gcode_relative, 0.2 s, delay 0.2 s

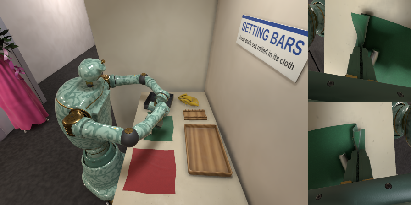R 456 -76 37, -50 1 -87, -87 4 50, 2. L 462 67 35, -50 -1 -87, 87 -3 -50, 2. Base. Camera 577 -816 786, -7 82 -57, 100 5 -5

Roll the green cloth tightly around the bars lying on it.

T1 G91 G1 X5.5 Y-1.0 Z-2.1 A0.1 B2.0 C-0.1 S2.8
T2 G91 G1 X4.5 Y-0.2 Z-1.0 A0.0 B1.7 C0.0 S2.8
